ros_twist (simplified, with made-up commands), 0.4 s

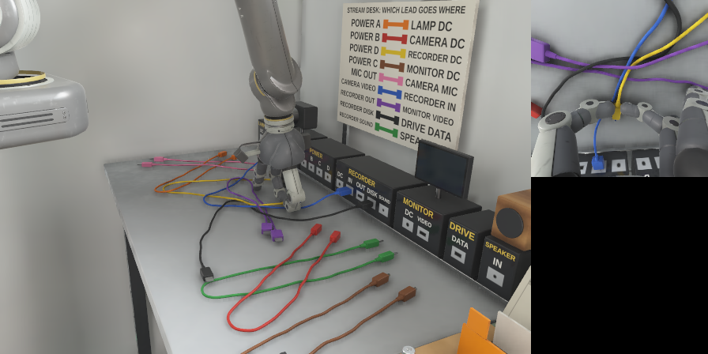R 540 -147 866, 13 0 -99, 37 93 5, 7, tips 0 -19 156, 30 113 167, 0 11 160, -30 103 173. Base. Camera -112 -824 1267, 62 71 -34, 75 -66 0

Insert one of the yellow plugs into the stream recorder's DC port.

twist: {linear: {x: -0.011, y: -0.028, z: 0.053}, angular: {x: 0.00, y: 0.00, z: 0.00}}
gripper: {position: 0.000}
thumb: {thumb_x: 0.000, thumb_y: 0.000, thumb_z: 0.000}
index: {index_x: 0.000, index_y: 0.000, index_z: 0.000}
middle: {middle_x: 0.000, middle_y: 0.000, middle_z: 0.000}
ring: {ring_x: 0.000, ring_y: 0.000, ring_z: 0.000}
cmd_vel: {linear: {x: 0.000, y: 0.000}, angular: {z: 0.000}}
